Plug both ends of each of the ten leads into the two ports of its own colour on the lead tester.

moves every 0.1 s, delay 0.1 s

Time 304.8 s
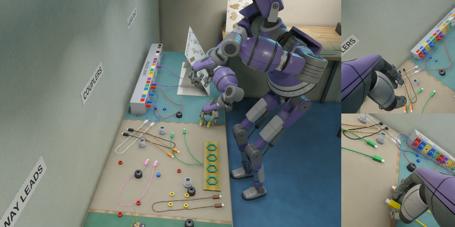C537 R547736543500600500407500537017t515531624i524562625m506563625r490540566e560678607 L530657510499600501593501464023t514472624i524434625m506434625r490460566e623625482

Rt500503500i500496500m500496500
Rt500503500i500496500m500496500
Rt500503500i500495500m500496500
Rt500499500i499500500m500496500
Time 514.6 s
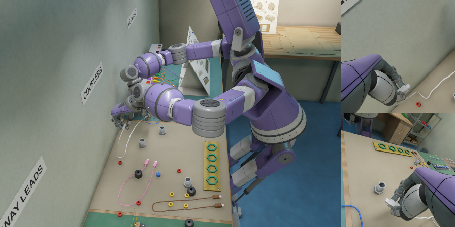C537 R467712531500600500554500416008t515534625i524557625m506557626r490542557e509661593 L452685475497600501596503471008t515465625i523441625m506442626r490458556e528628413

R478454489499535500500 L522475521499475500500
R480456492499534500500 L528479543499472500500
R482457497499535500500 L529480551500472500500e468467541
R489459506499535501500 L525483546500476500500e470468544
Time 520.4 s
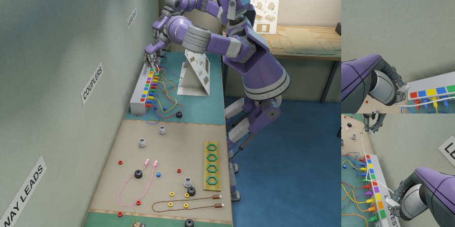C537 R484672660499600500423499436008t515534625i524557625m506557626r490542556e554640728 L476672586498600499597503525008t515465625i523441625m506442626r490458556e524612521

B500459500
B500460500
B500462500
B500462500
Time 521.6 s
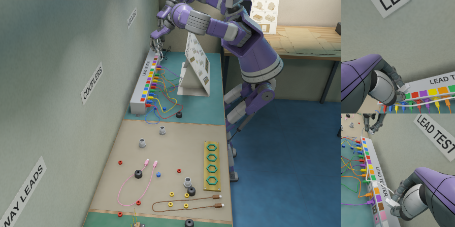C537 R489672703499600500423499436008t515534625i524557625m506557626r490542556e558640771 L481672629498600499597503524008t515465625i523441625m506442626r490458556e528612564

B500478500
B500480500
B500483500
B500485500
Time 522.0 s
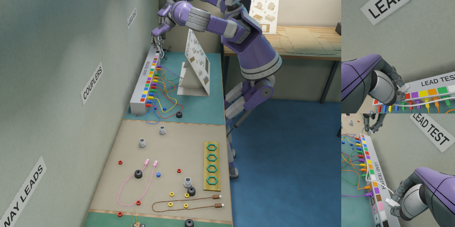C537 R490672712499600500423499436008t515534625i524557625m506557626r490542556e559640780 L482672637498600499597503524008t515465625i523441625m506442626r490458556e529612572

B500487500
B500490500
B500492500
B500495500
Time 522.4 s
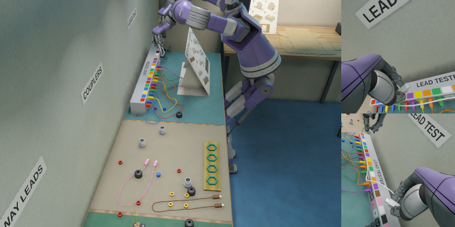C537 R490672716499600500423499436008t515534625i524557625m506557626r490542556e560640784 L482672642498600499597503524008t515465625i523441625m506442626r490458556e530612576

hold
hold
hold
R501503502500505500500t502518493i498492497m500490495r500501499 L500506503500495500500t502481493i499509497m500510495r500499500
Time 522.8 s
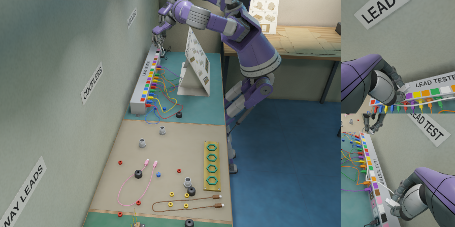C537 R490672716499600500423499436008t515534625i524557625m506557626r490542556e560640785 L482672642498600499597503524008t515465625i523441625m506442626r490458556e530612577

R502507505500512500500t503521493i498490497m500489495 L501513507500490500500t502478492i499510497m500511495
R504514510500522500500t503521492 L501523513500481500500
R505518512500529500500i498490496 L501531516500474500500
R505520514500533500500 L502537519500470500500e471512550
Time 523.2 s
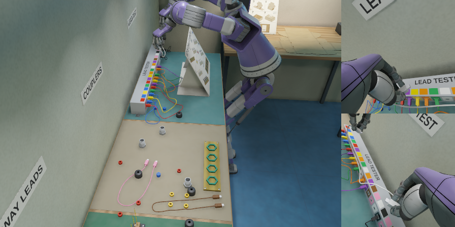C537 R492677720499600500409499459008t516534624i524557626m507557626r490543556e563641786 L483681646498600499588502547007t515464625i524442626m507442626r490457556e522613587

R505521514500535500500 L502539520500468500500e473517551
R506521514500535500500 L502539521500468500500e477520551
R506520514500534500500 L502539520500468500500
R506520514500534500500 L501538519500469501500
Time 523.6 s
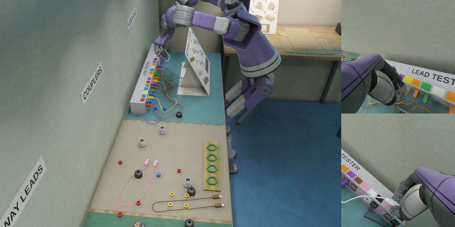C537 R494685726499600501400499507007t516534624i523557625m507557626r490543556e563643786 L484697655499600498558502581007t515464625i524442626m507442626r490457556e513622608

R505520514500535500500 L501538519500470501500
R506521514500535500500e485506491 L502540518500472500500
R505521514500535500500e483506489 L502541515500477500500
R505520514501535500500e483507490 L501537508500486500500
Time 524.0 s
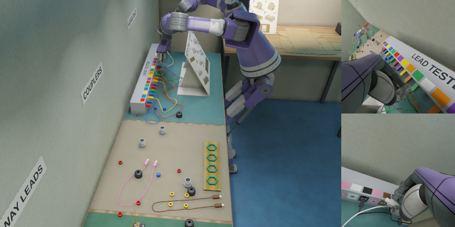C537 R496694732499600501415499553007t516534624i523557625m507557626r490543556e557646783 L484713662499600497523503597007t515464625i524442626m507442626r490457556e509636623

R506520513500533499500 L500533503500493500500
R504515510500525500500 L498527500
R503510507500517500500 L498523501
R502505504501509500500 L497514501
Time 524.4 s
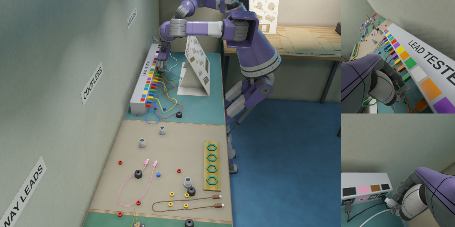C537 R498700736500600501441499581007t516534624i523557625m507557626r490543556e553650780 L484725663500600497517503599007t515464625i524442626m507442626r490457556e509645627

L497505500
Rt501520493m498488494 L498501500
hold
hold
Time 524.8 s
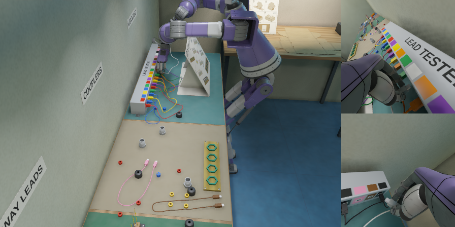C537 R499701736500600502443499582007t515534624i523557625m505556626r490543556e552650779 L483726663500600497517503599007t515464625i524442626m507442626r490457556e509646627

Lt503478492i498510496
Rm501490495
L498499500501499500500
L497499500502498500500
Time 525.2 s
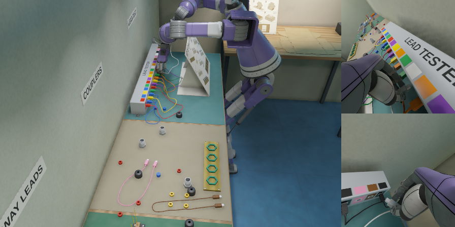C537 R499701736500600502443499582008t515534624i523557625m507556626r490543556e552650779 L483726663500600498517502599007t516464625i524442625m507442626r490457556e509646627

L495500500502497500500
L493500500502498500500e500498501
L493501501502499504500
L495501501502499508500
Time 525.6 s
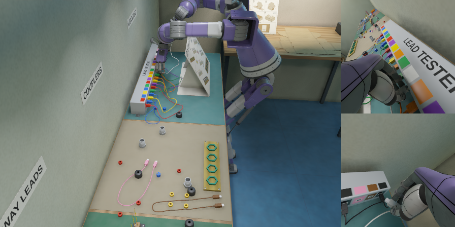C537 R499700736500600502443499582008t515534624i523557625m507556626r490543556e552650779 L480726663498600500514500599007t515464625i524441625m507442626r490457556e509645627

Ri499491497m498489495 L497502500501500509500
R499500500 L496501500501500508500
hold
hold
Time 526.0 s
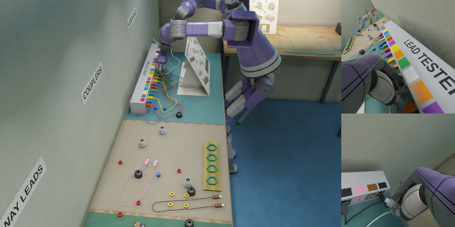C537 R499700736500600502443499582008t515534624i524557625m506556626r490543556e552650779 L480727663489599502513500599007t514464625i524442625m507442626r490457556e509645626

hold
L494499501500500500500t506472488i498513495m499514493
L492499501499500498500t506470487i498514495m499515493
L488498501499500495500
L486498501499500493500
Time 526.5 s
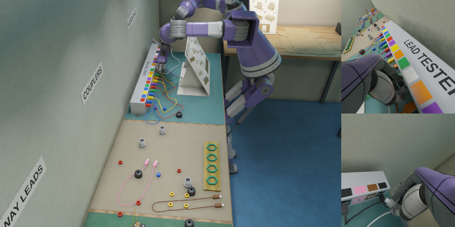C537 R499700736500600502443499582008t515534624i524557625m506556626r490543556e552650779 L480727663492600501513500599007t514464625i524442625m507442626r490457556e509645627

L486498501500500494500
L488498501500500496500t507470487
hold
hold
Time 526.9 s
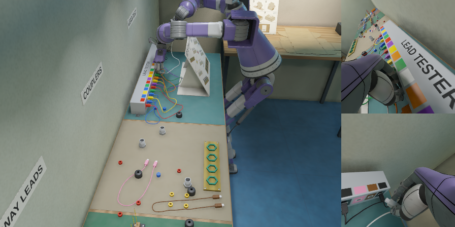C537 R499700736500600502443499582008t515534624i524557625m506556626r490543556e552650779 L479726663501600500512500599007t511464624i524442626m507442626r490457556e509647629

L490499501
hold
Lt506477492i498510496m498511495
L491499501t502492498i499504499m499504499
L493499501t500501500i500499500m501500500
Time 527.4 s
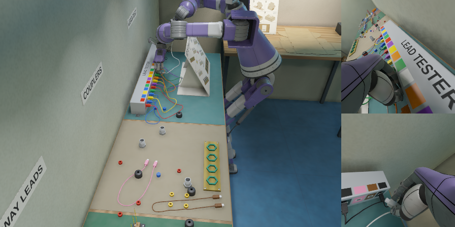C537 R499700736500600502443499582008t515534624i524557625m506556626r490543556e552650779 L478726663500600500512500599007t509464624i522442626m506441626r490457556e509647629

L497499500t501501500i501499500m501499500
L501500500t501502500i501498500m501498500
L505501499501500500500t501501500i501498500m500498500
L508502499500499500500t501505499i501495499m500495499r500501501
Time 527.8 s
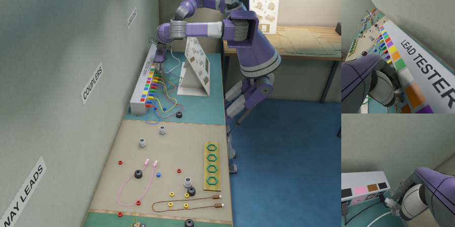C537 R498700736500600502443499582008t515534624i524557625m506556626r490543556e552650779 L479727663499600500512500599013t510467625i523439626m508439626r490457556e509646628

L508503499t503505500i501494499m499496499r500501505
L506503499500499499500t504504500i500497500m499496499r500503507
L503501499t504501500m499499500r500502507
Li500501500r500501505
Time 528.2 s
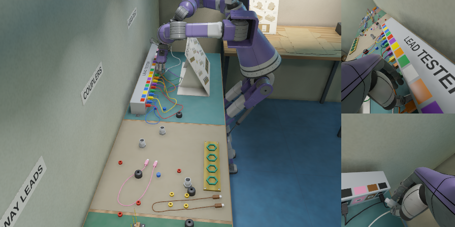C537 R498701736500600502443499582008t515534624i524557625m506556626r490543556e552650779 L482727663500600501511499599021t514471624i524435626m506435625r490460563e509647627

Lr500500503
hold
R500499499
R499493495500498500500
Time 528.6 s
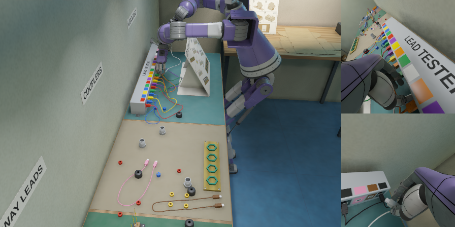C537 R498700736500600502443499582008t515534624i524557625m506556626r490543556e552650779 L482727663500600501511499599020t515471624i524436625m506435626r490460566e509647627

R499485488500494500500
R497473479500489500500e490478494 L501499500
R496464472500485500500e488463491 L501497500e500494501
R496458468500484500500e487461489 L503485500
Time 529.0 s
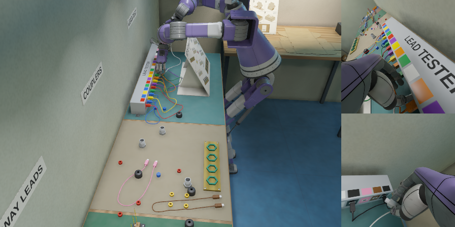C537 R497691729500600502432499573008t515534624i524557625m506556626r490543556e548642777 L482727663500600500511500599020t515471624i524436625m506435626r490460566e509646627

R497458468500483499500e490463489 L504473499500501500500
R496458468500483499500e490468487 L504466494500508500500
R496456468500483500500e491472487 L502467487500516500500
R496458467499483500500 L500477480499524500500
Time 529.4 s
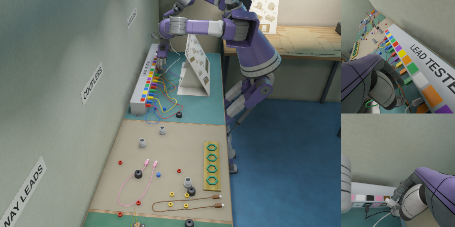C537 R496673716500600502417499555008t515534624i524557625m506556626r490543556e544629771 L483715661500600501521500598020t515471624i524436625m506435626r490460566e509636621

R496457467499482500500 L498486476499530500500
R496459467500483500500 L497493473499533500500
R496457467500483500500e493476482 L496493474500534500500
R496458467500483500500 L496493473500534500500
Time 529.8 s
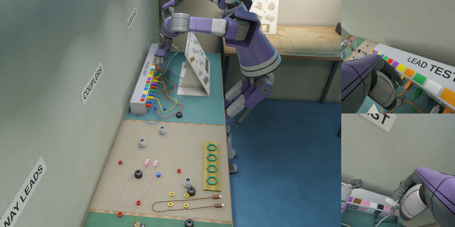C537 R494656702500600501406499533008t515534624i524557625m506556626r490543556e540620764 L482710650500600500562500579020t515471624i524436625m506435626r490460566e511629605

R496457468500483500500 L496493473500534500500
R495457468499482500500 L496492474500534501500
R495459469499482500500 L496494474500533501500e526502444
R496459471500480500500 L496493473500533501500e532512441
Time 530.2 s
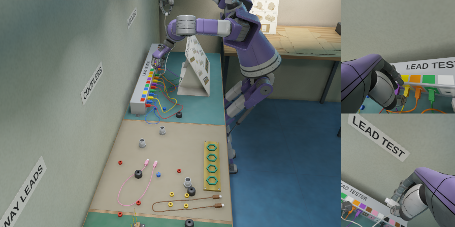C537 R492638689500600501400500508008t515534624i524557625m506556626r490543556e537612756 L480707640499600500591501541020t515471624i524435625m506435626r490460566e520626584

R497459472500477500500 L496493472500534500500e537515444
R497459475500473500500 L496493473500534500500e540516447
R496460477499470501500 L496492473500534501500
R496462480500467501500t500520493i498490496m500489494 L496494473500534501500
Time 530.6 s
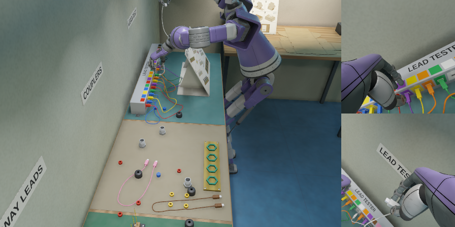C537 R491622678499600501404500472008t515534624i524557625m506556626r490543556e536608749 L479705629499600501600501494020t515471624i524435625m506435626r490460566e535632562

R497461480500465500500 L496493474500532501500e536510470
R497462481500465500500 L497495480500525501500e525510481
R497463483500465500500 L498496486500517501500
R496465491500468501500 L498498494500509500500
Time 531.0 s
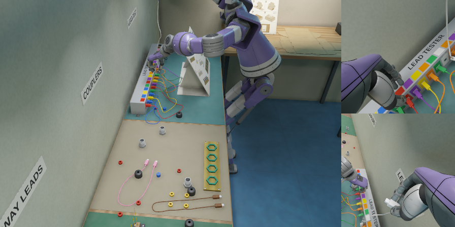C537 R489606670499600500429500430008t515534624i524556625m507556626r490543556e533604739 L477702620497600501591503459020t515471624i524435625m506435626r490460566e547635553

R494469501500473501500
R493478514500483500500 L500500500
R494487523500493500500
R494493528
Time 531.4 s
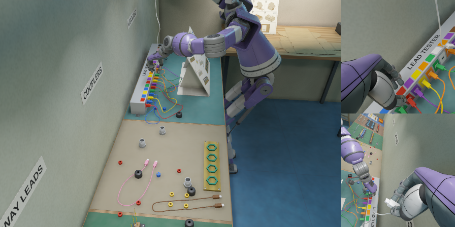C537 R487596674499600500450500413008t515534624i524556625m507556626r490543556e533601732 L477702620498600502590503457020t515471624i524435625m506435626r490460566e547635553

R494494528
R495496522t502520493
R497497514
R499499507
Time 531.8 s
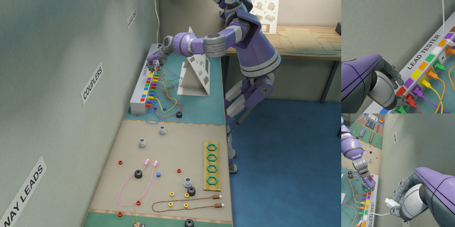C537 R485594683499600500450499414008t515534625i524556625m507556626r490543556e534600735 L477702620498600501590503457020t515471624i524435625m506435626r490460566e547635553

hold
hold
hold
hold
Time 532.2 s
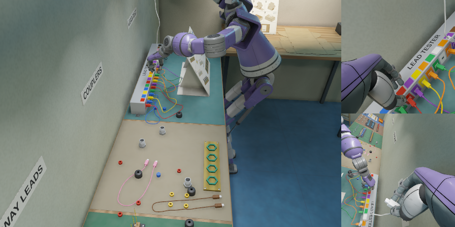C537 R485594684499600500449499414008t515534625i524556625m507556626r490543556e535600736 L477702620498600501590503457020t515471624i524435625m506435626r490460566e547635553

hold
hold
hold
hold
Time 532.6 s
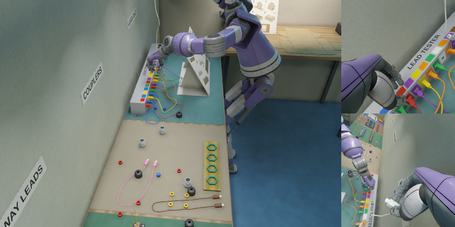C537 R485594684499600500449499414008t515534625i524556625m507556626r490543556e534600736 L477702620498600501590503457020t515471624i524435625m506435626r490460566e547635553

B500500501
B499503506
B499508514
Rt503521493 B498514523
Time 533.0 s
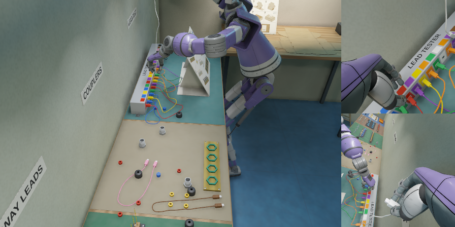C537 R485594681499600500451499413008t515534625i524556625m507556626r490543556e533600733 L478702617498600501591502458020t515471624i524435625m506435626r490460566e549635551

B496519532
B495523540
B494527547
B493531553
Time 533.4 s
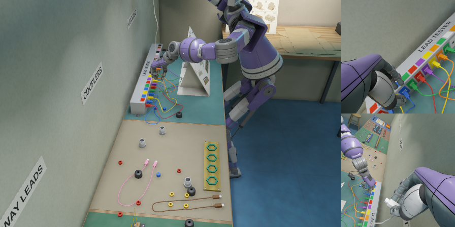C537 R485594658499600500461499408008t516534625i524556625m507556626r490543556e528600715 L485702593498600501595503468020t515471624i524435625m506435626r490460566e563635536

B493534558
B492536562
B492537565
B491538567
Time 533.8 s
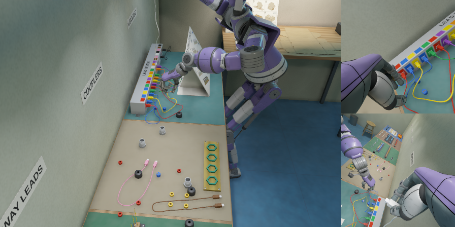C537 R491594621499600500477499403008t516534625i524556625m507556626r490543556e522600685 L502702558498600501599503486020t515471624i524435625m506435626r490460566e589635515

B491538567
L500500501 B491539567
B491537564
B492535560
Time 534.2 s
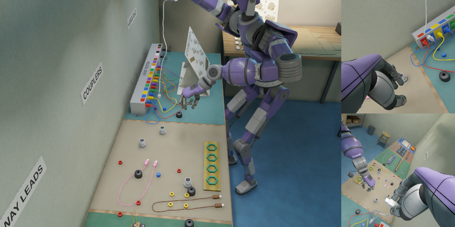C537 R504594584499600500496500400008t516534625i524556625m507556626r490543556e523600653 L527702524497600501600503504020t515471624i524435625m506435626r490460566e620635498

B493532557
B494529550
B495525543
B496520535
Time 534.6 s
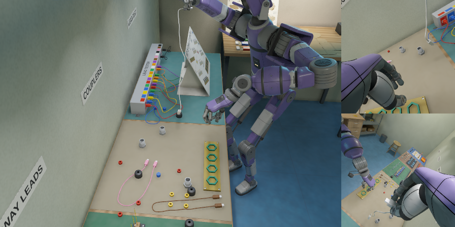C537 R519594557499600500511500401008t516534625i524556625m507556626r490543556e527600628 L551702501497600500598503519020t515471624i524435625m506435626r490460566e647635489

B497515527
B498511519
B499505509
R499500500
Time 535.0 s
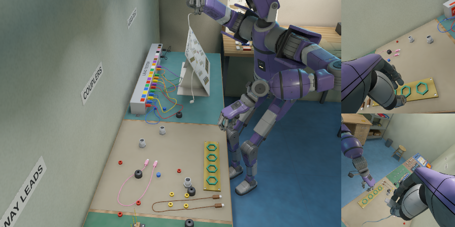C537 R526594547499600499517500401008t516534625i524556625m507556626r490543556e530600619 L561702493497600500597503525020t515471624i524435625m506435626r490460566e657635487

hold
hold
hold
hold
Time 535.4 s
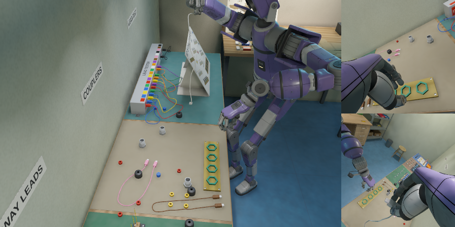C537 R525594548499600499517499401008t516534625i524556625m507556626r490543556e530600619 L560702493497600500597503525020t515471624i524435625m506435626r490460566e657635487

hold
hold
hold
hold
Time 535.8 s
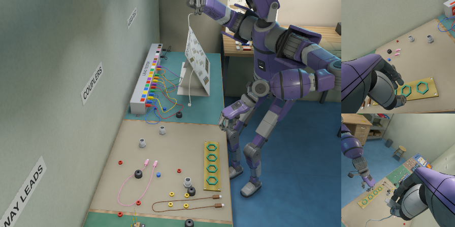C537 R526594548499600499517499401008t516534625i524556625m507556626r490543556e530600619 L560702493497600500597503525020t515471624i524435625m506435626r490460566e657635487

R495502500
R489505500
R481511500
R480516499
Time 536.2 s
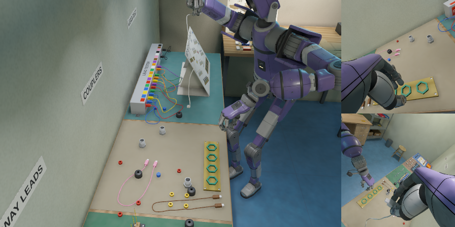C537 R522596547499600499517499401008t516534625i524556625m507556626r490543556e529602619 L560702493497600500597503525020t515471624i524435625m506435626r490460566e657635487

R492520498
R509520497
R520519498
R524518498
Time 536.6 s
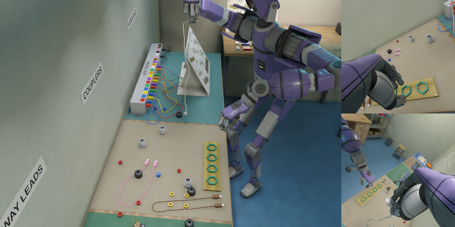C537 R523604547499600499517499401008t516534625i524556625m507556626r490543556e524608621 L560702493497600500597503525020t515471624i524435625m506435626r490460566e657635487

R524516498
R524516498
R523515498
R523515497e496507504
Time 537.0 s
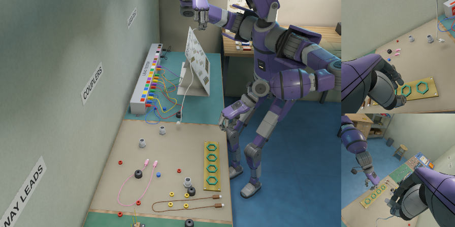C537 R533611546499600499516499401008t516534625i524556625m507556626r490543556e522613623 L560702493497600500597503525020t515471624i524435625m506435626r490460566e657635487

R524517497
R524518498
R522519498
R522519497
